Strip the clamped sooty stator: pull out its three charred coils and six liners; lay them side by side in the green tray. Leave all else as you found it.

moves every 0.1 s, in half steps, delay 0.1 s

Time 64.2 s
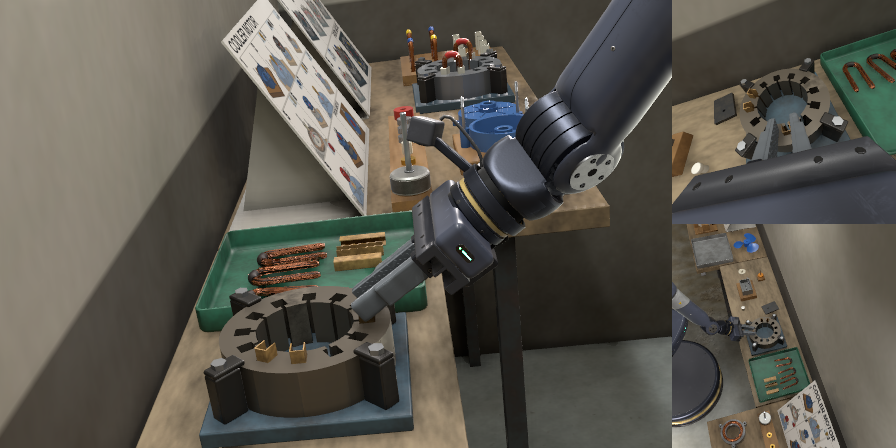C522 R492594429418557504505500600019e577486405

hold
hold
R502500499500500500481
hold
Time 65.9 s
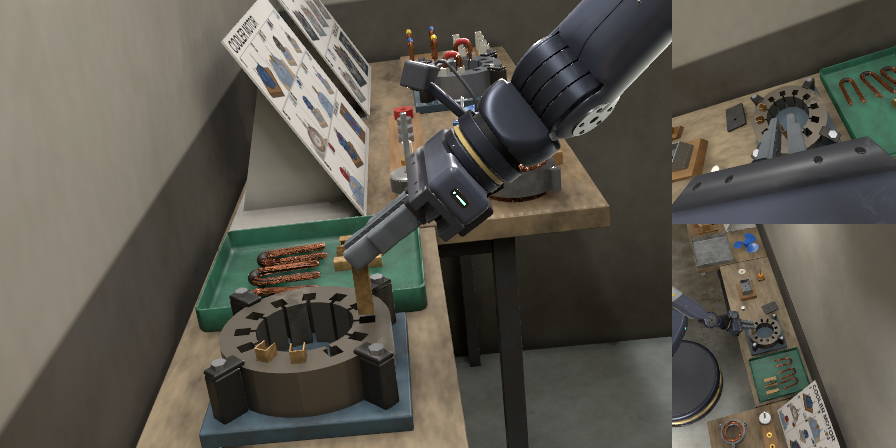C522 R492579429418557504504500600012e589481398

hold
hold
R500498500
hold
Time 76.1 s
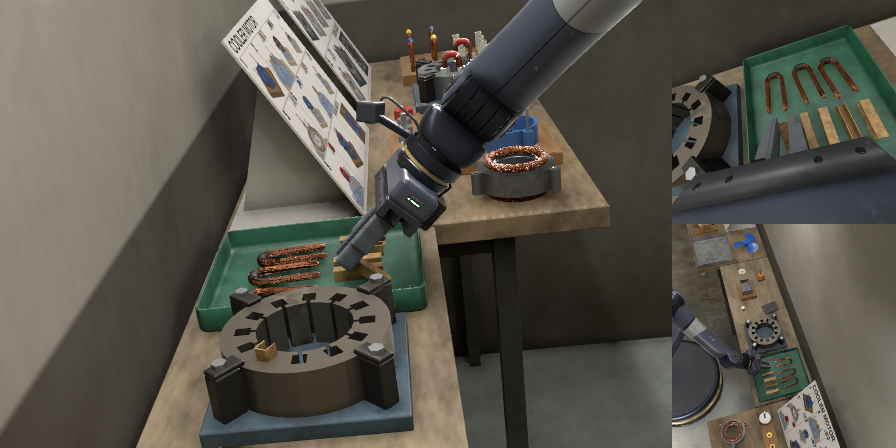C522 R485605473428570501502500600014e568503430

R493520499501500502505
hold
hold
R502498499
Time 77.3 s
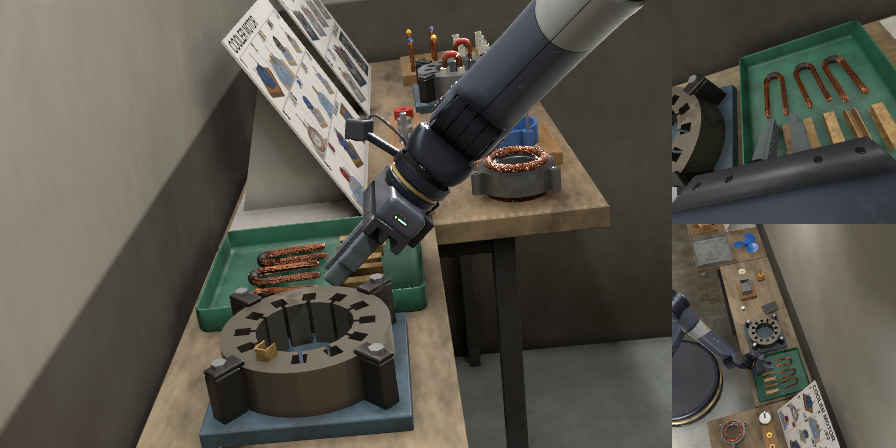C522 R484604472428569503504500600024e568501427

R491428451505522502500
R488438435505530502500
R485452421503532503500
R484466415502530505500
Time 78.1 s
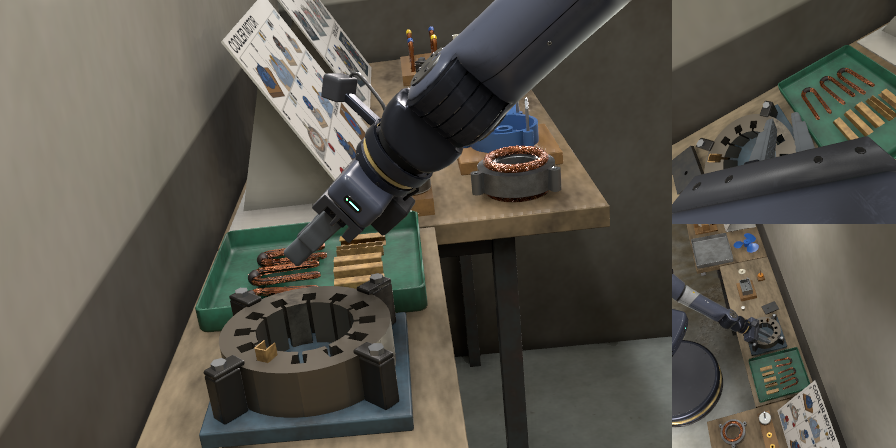C522 R478587448431565530536496593024e573488403

R490494443501514508500
R485494421503518512500
R481496408503520516500
R483500407503518516500
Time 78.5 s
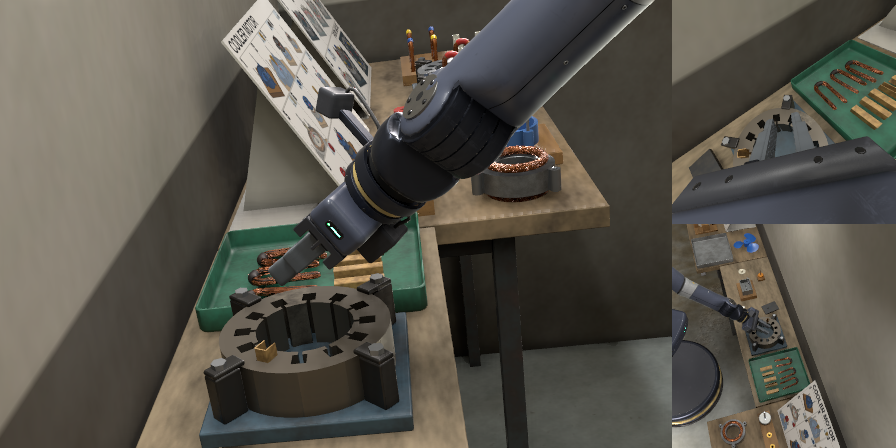C522 R475586432431560540548497588024e570487393

R485500421502512514500
R490502443501502508500
R494502468
hold
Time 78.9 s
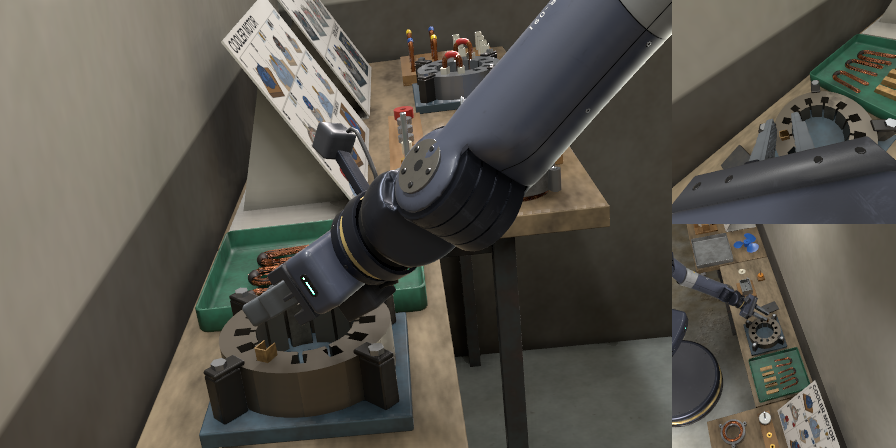C522 R472586417429554545554500584024e567488387

R502500499
hold
hold
R501500502
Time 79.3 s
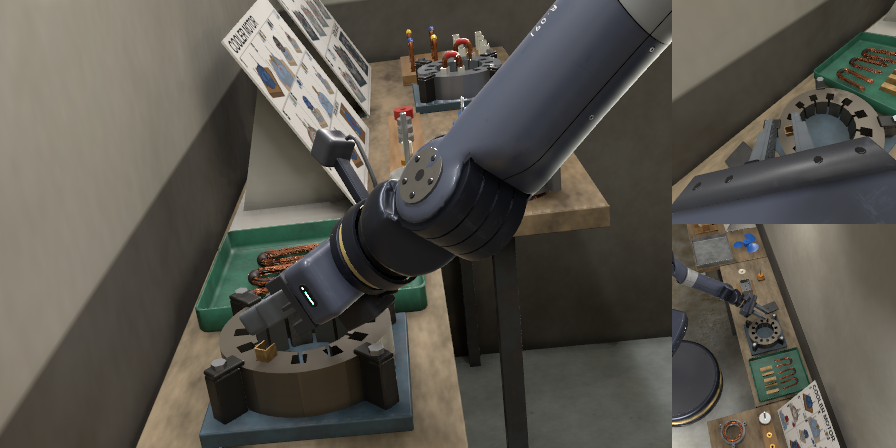C522 R472587416429554545554500584024e567488387

R497512503
R496524506
R496530506500498500500
R496530506
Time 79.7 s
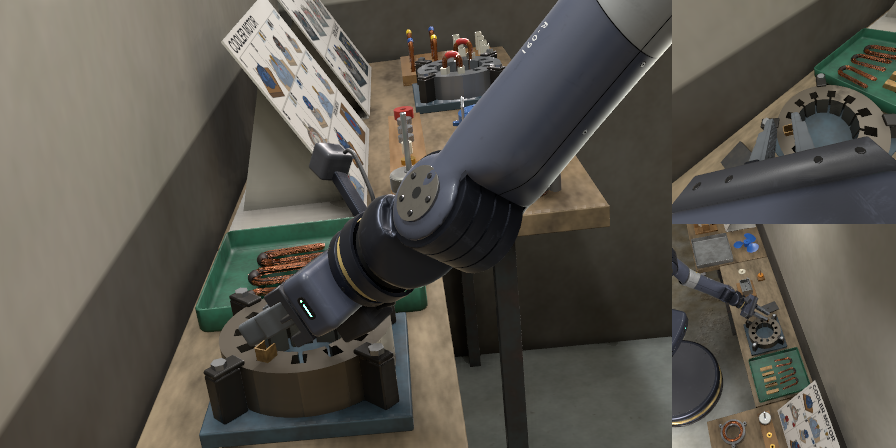C522 R471591417429554545553500585024e563491387

R497524503
R499514503
hold
R503500501
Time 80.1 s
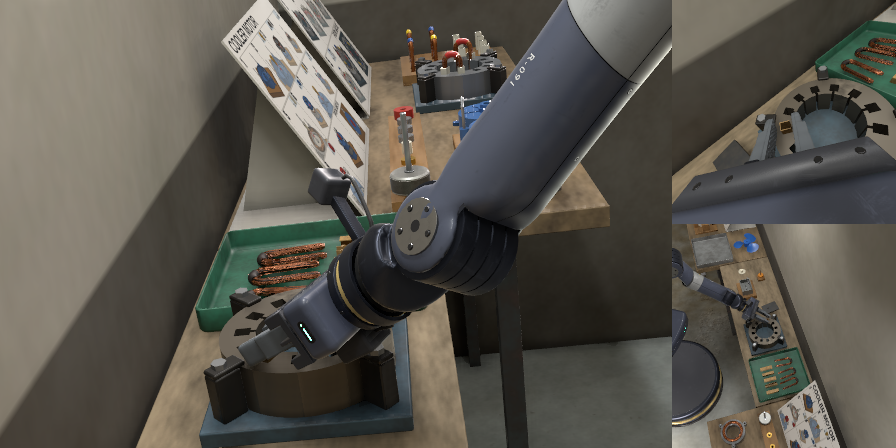C522 R470595418429554545553500585024e560493388

hold
R503500501500500500476
hold
hold
hold
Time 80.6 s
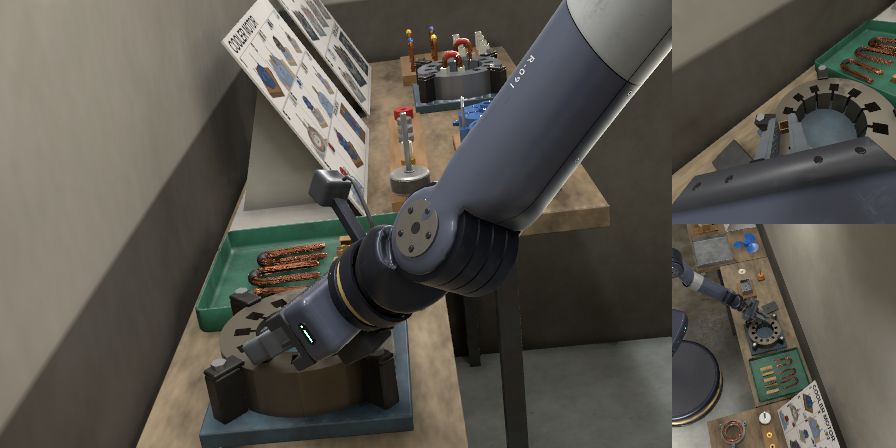C522 R470595418429554545553500585014e560493388

R503496501
R503492501
R503486501
R502482499
R502472499
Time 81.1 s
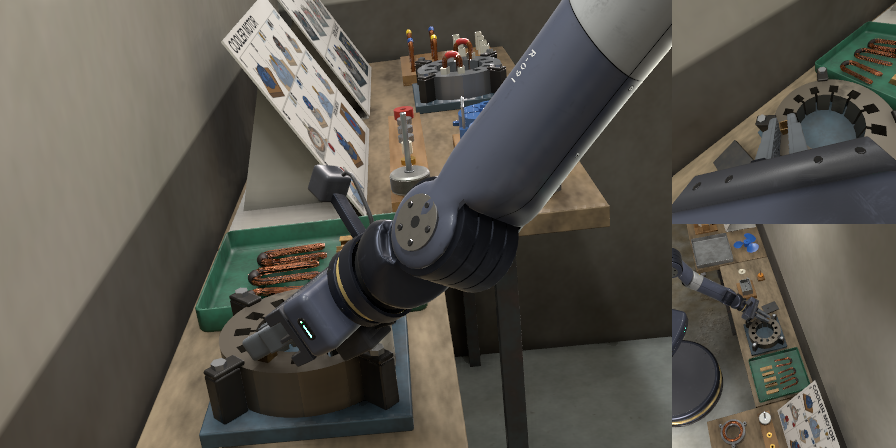C522 R470593418429554545553500585014e562492388

R503460501
R503450501
R503446501
R503450501
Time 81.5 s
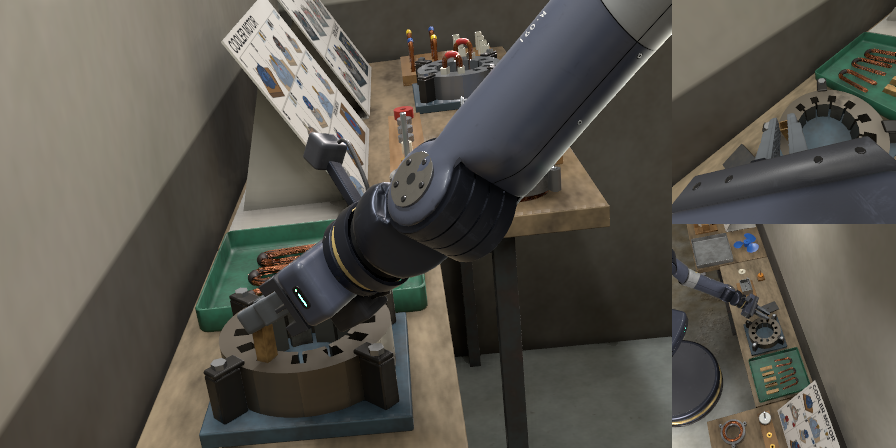C522 R470585418429554545553500585014e569488387

R503460501
R503474501
hold
hold
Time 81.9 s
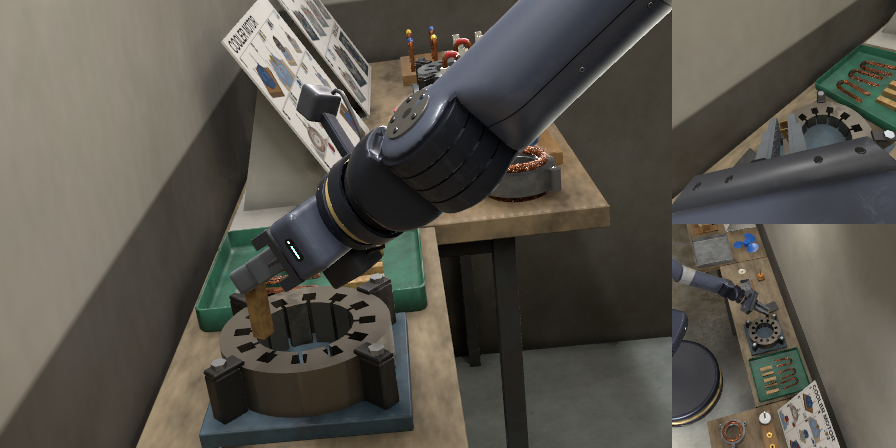C522 R470578418429554544553500585014e573486387

R501498502
hold
hold
hold
R507492510500500500508
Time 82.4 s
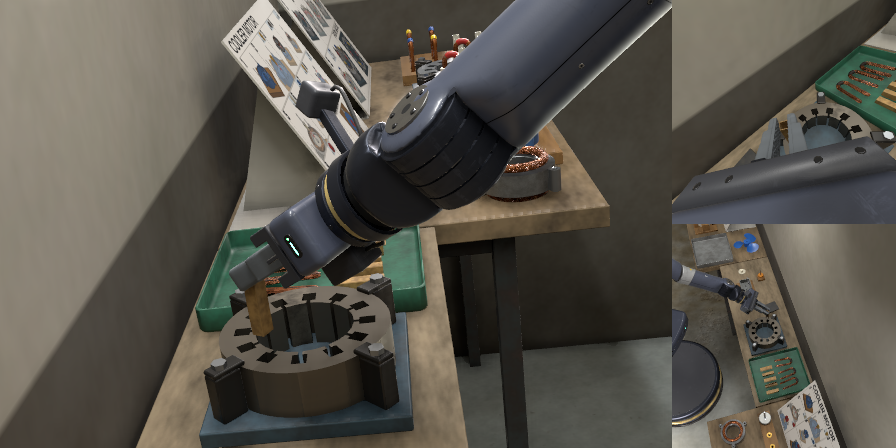C522 R470577418429554545553500585014e573486387

R513484520
R528480542499494498500
R540482561499486494500
R550492576501480488500
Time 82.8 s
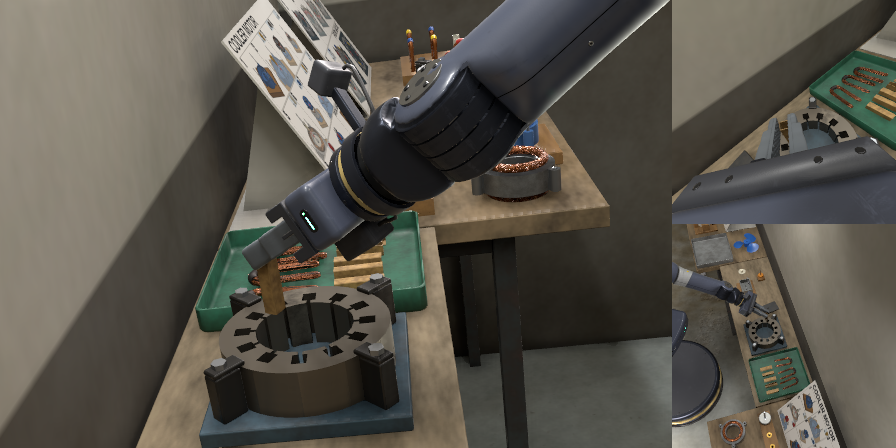C522 R475574426428556541549499587014e579483390

R554506581501478487500
R554516581501476487500
R554522581501476487500
R550528578500476489500
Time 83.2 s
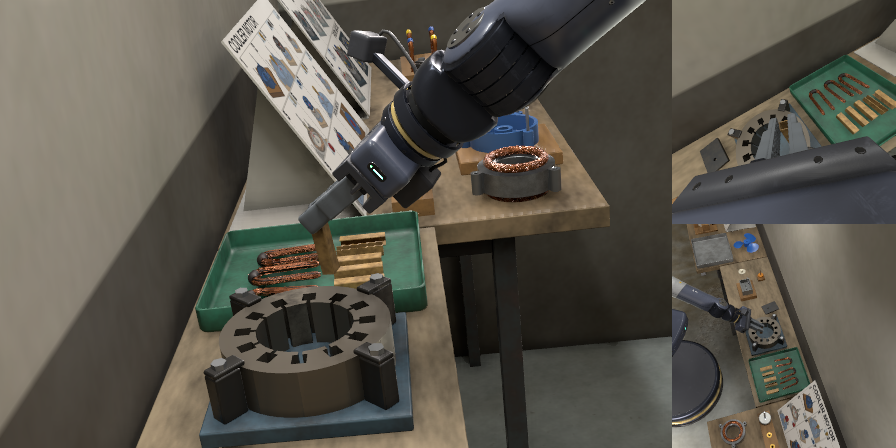C522 R486576443427563528532495595014e585482398

R548534579498474490500
R543542577497472493500
R536552571495472494500
R520562555493476494500
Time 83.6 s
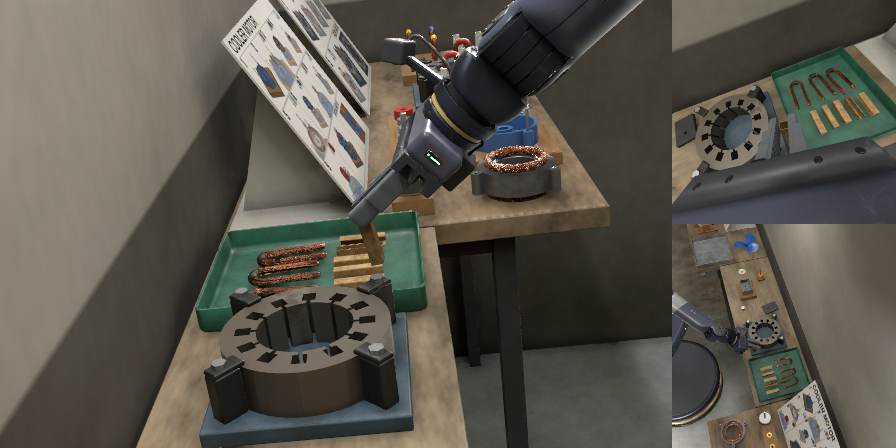C522 R495586460427567511512496599014e583486412

R507568536491482495500
R496556521494490496500
R488538512
R473524503
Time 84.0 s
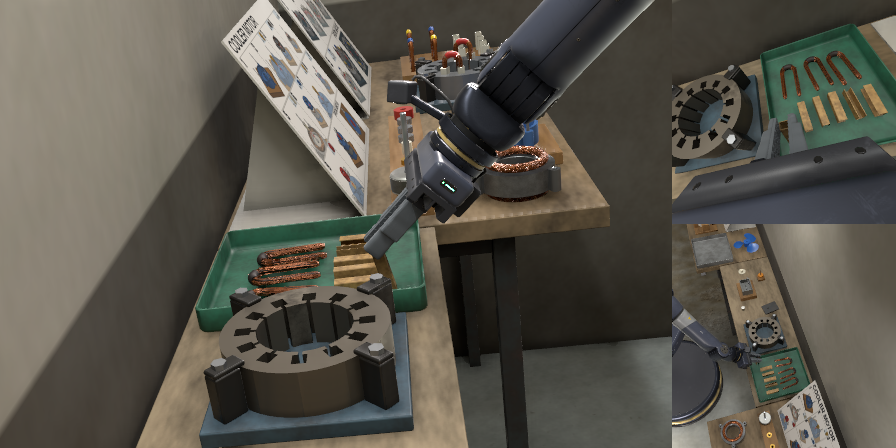C522 R495598465428570501502500600014e576493423

R459520501
R454530501
R459542501500500500508
R473544499
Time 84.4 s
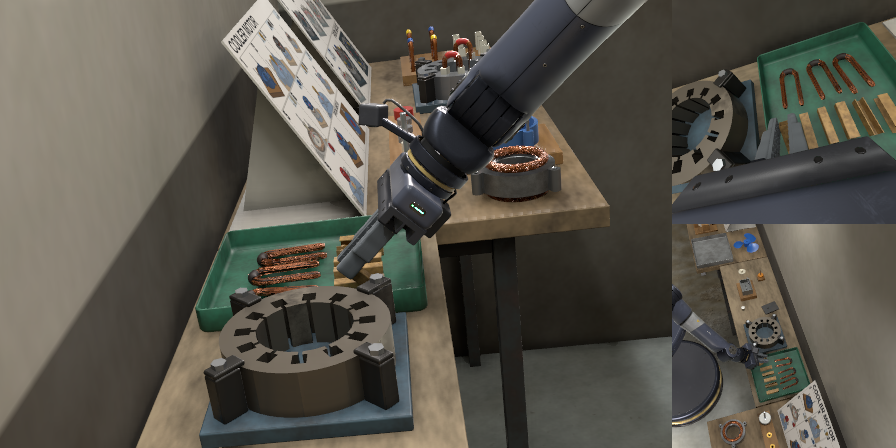C522 R486604466428570502502500600014e569499425

R485536500500500500514
R494518501501500502505
hold
hold
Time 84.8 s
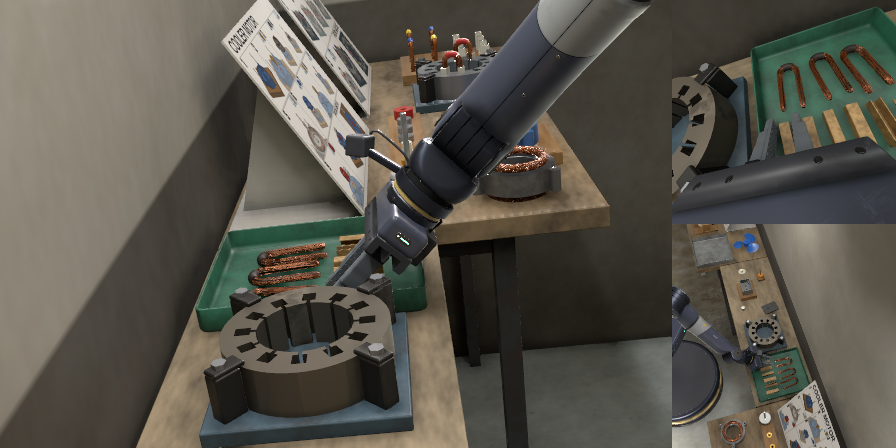C522 R484609466428569502502500600019e566503428

hold
R502498499
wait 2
R502482499
R502462499500500500540
R506438499501500502540
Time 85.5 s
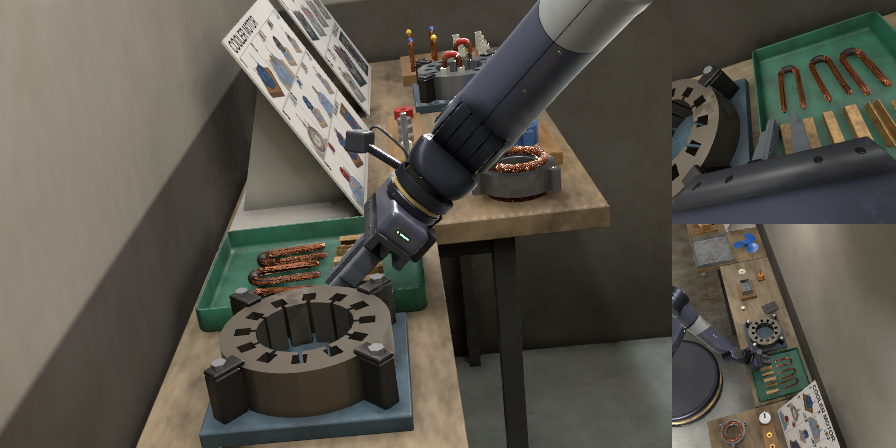C522 R484605466428569502502500600022e567501426

R513422499500500504538
R527414497499500507500
R539416498500500509500
R549422498500500511500
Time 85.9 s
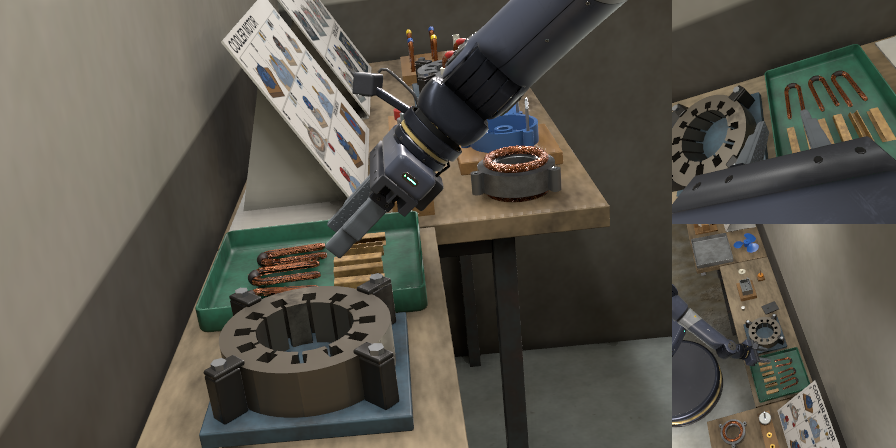C522 R487590466425566502502500600053e574494421

R556434497500500511500
R549452498
R535468500
R517484499
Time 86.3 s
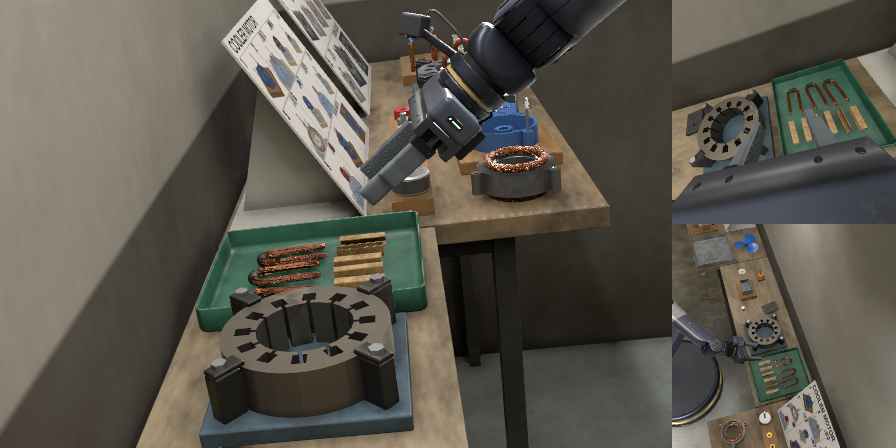C522 R498577465422562502503500600060e586486414

hold
R502500499
R502500499501500502500
hold
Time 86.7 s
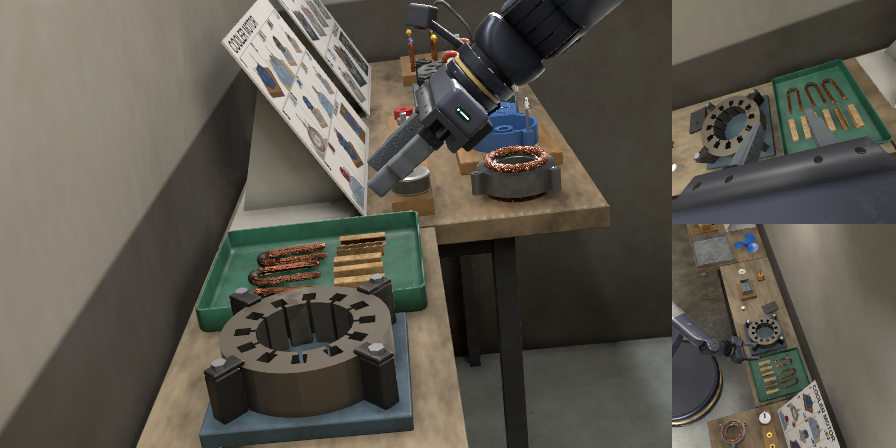C522 R499576465421562502503500600060e587485414

hold
hold
hold
hold
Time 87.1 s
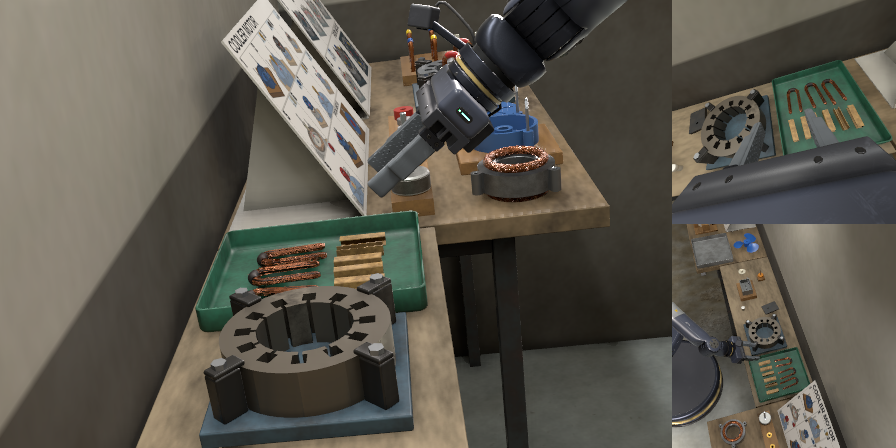C522 R499576465421561502503500600060e587485414

hold
hold
hold
hold
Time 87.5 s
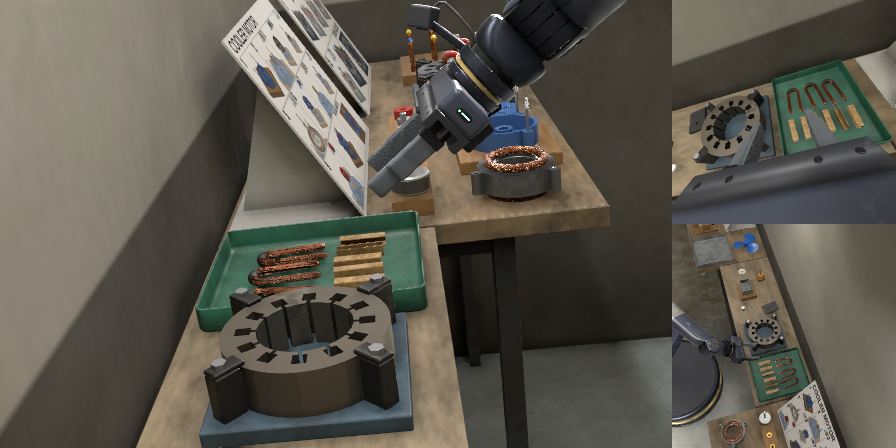C522 R499576465421561502503500600060e587485414

hold
hold
hold
hold
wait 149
done
